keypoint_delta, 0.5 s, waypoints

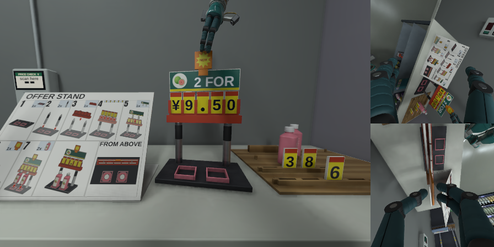R 73 -214 468, -26 96 -5, -15 -9 -99, 16, tips 0 -17 145, 12 16 147, -12 16 146. L -401 -191 -89, -15 75 65, -34 -66 67, 126, tips 0 75 145, 12 -74 147, -12 -74 147. Base. Head -46 6. Camera 224, 0 11 99, 100 0 0

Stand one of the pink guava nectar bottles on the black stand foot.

R508473501500499505498499496t500499500i500501500m500501500 L500500500 E501500
